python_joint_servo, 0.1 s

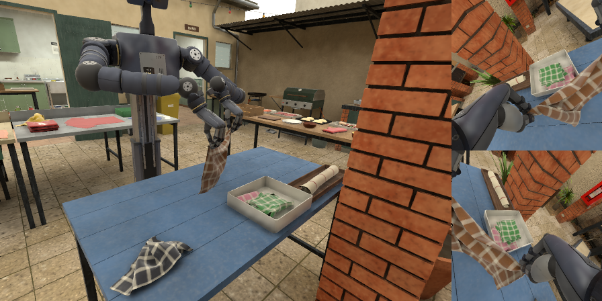R joints 73 14 -86 79 62 -54 22, 587 61 275, -3 -4 -100, 69 73 -5, 0, tips 14 41 123, 22 48 125, 4 49 126, -13 47 122, -28 48 109. L joints 26 51 -42 132 23 -104 81, 432 258 278, -5 -2 -100, -86 -51 6, 0, tips 15 -37 125, 22 -50 126, 6 -49 125, -13 -47 122, -28 -49 109. Torso joints 892. Base. Camera 1278 -371 529, -77 55 -32, 56 82 4
right.servo_j([1.275, 0.252, -1.501, 1.376, 1.074, -0.950, 0.383])
right.gripper.move(0.000)
right.move_thumb(0.014, 0.041, 0.123)
right.move_index(0.022, 0.048, 0.125)
right.move_middle(0.004, 0.049, 0.126)
right.move_ring(-0.013, 0.047, 0.122)
right.move_little(-0.028, 0.048, 0.109)
left.servo_j([0.455, 0.896, -0.730, 2.305, 0.402, -1.807, 1.417])
left.gripper.move(0.000)
left.move_thumb(0.015, -0.037, 0.125)
left.move_index(0.022, -0.050, 0.126)
left.move_middle(0.006, -0.049, 0.125)
left.move_ring(-0.013, -0.047, 0.122)
left.move_little(-0.028, -0.049, 0.109)
torso.move(0.892)
base.move(0.000, 0.000, 0.000)

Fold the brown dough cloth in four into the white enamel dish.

right.move_thumb(0.021, 0.075, 0.103)
right.move_index(0.018, 0.026, 0.113)
right.move_middle(0.005, 0.036, 0.118)
left.move_thumb(0.021, -0.079, 0.101)
left.move_index(0.018, -0.027, 0.113)
left.move_middle(0.005, -0.038, 0.119)
